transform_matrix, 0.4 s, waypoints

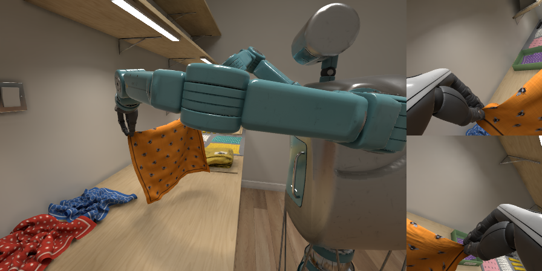R 505 -153 1153, 31 -19 -93, 79 -49 36, 0, tips 15 40 125, 23 50 126, 4 49 125. L 676 62 1083, 11 -32 -94, -79 54 -28, 0, tips 14 -39 125, 20 -51 126, 4 -50 125. Base. Camera 308 655 1220, 20 -96 -22, -98 -20 1
right matrix: 0.522 0.795 0.310 0.505 0.853 -0.488 -0.185 -0.153 0.004 0.361 -0.932 1.153; gripper: 0.000; thumb: 0.015 0.040 0.125; index: 0.023 0.050 0.126; middle: 0.004 0.049 0.125
left matrix: -0.599 -0.793 0.113 0.676 -0.777 0.541 -0.322 0.062 0.194 -0.280 -0.940 1.083; gripper: 0.000; thumb: 0.014 -0.039 0.125; index: 0.020 -0.051 0.126; middle: 0.004 -0.050 0.125
base: 0.000 0.000 0.000

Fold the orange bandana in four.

right matrix: 0.608 0.752 0.253 0.517 0.794 -0.577 -0.192 -0.172 0.002 0.318 -0.948 1.115; thumb: 0.016 0.056 0.120; index: 0.020 0.040 0.122; middle: 0.004 0.046 0.123
left matrix: -0.606 -0.761 0.232 0.697 -0.795 0.572 -0.201 0.056 0.021 -0.306 -0.952 1.108; thumb: 0.017 -0.055 0.119; index: 0.020 -0.040 0.122; middle: 0.004 -0.047 0.123
